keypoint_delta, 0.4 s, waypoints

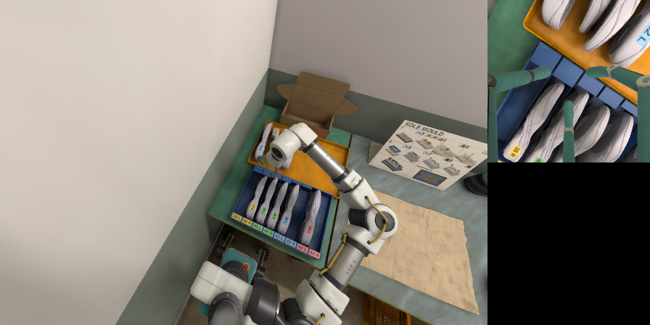R 131 755 342, -1 98 19, 94 8 -34, 57, tips 0 -35 199, 30 18 199, -30 17 199. Base. Camera 904, 0 90 44, 100 0 0

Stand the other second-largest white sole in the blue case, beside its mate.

R496503661507497518516495514t500500500i500500500m500500500 B500500500
